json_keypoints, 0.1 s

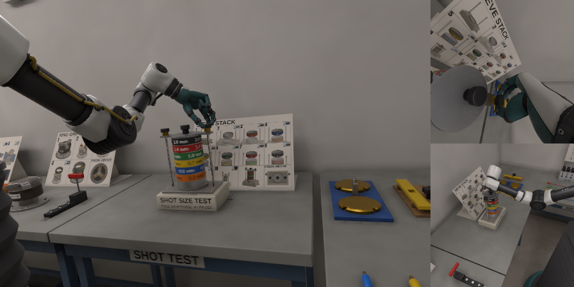R 511 -539 278, -40 -37 -84, 69 -73 0, 22, tips 14 28 124, 24 66 125, 5 64 124, -11 43 56, -22 42 51. Base. Camera -421 -513 367, 98 -5 -17, -7 -99 -11
{"arm": {"points": [558.7, -494.2, 378.8, 496.2, -523.8, 278.5, 525.1, -554.4, 278.4], "thumb": [14.1, 28.0, 123.9], "index": [24.1, 65.6, 124.7], "middle": [5.4, 64.5, 124.1], "ring": [-10.5, 43.4, 55.6], "little": [-22.2, 42.2, 51.1]}, "base": [0.0, 0.0, 0.000]}

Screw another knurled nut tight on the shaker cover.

{"arm": {"points": [570.5, -505.7, 376.9, 505.3, -527.0, 277.4, 518.8, -550.6, 277.4], "thumb": [16.6, 42.8, 119.4], "index": [22.6, 59.1, 123.2], "middle": [5.5, 58.9, 122.1], "ring": [-10.8, 43.7, 55.4], "little": [-21.6, 41.6, 51.4]}}
